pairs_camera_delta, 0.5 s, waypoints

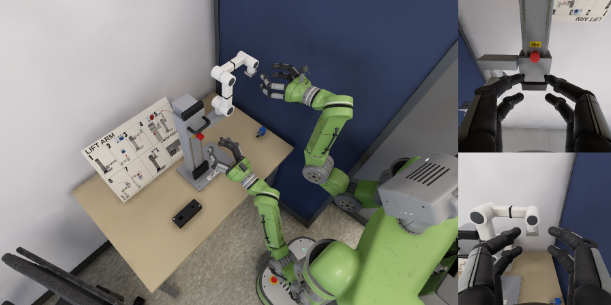R 137 -256 878, -71 -51 49, 70 -63 35, 44, tips 18 -30 147, 18 30 147, -18 31 147, -18 -30 147. L -44 -19 935, -69 -71 14, -69 59 -42, 37, tips 18 26 147, 18 -27 147, -18 -27 147, -18 27 147. Base. Camera 1860, 2 -55 -83

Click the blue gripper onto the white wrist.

R: position x=-40 y=-36 z=+3 rotation rx=+3.6 ry=-6.4 rz=+3.3 grip=-13 thumb thumb_x=+0 thumb_y=+8 thumb_z=+0 index index_x=+0 index_y=-6 index_z=+0 middle middle_x=+0 middle_y=-6 middle_z=+0 ring ring_x=+0 ring_y=+6 ring_z=+0 | L: position x=+0 y=+0 z=-1 rotation rx=+0.1 ry=+0.0 rz=+0.0 grip=-1 thumb thumb_x=+0 thumb_y=+0 thumb_z=+0 index index_x=+0 index_y=+0 index_z=+0 middle middle_x=+0 middle_y=+0 middle_z=+0 ring ring_x=+0 ring_y=+0 ring_z=+1
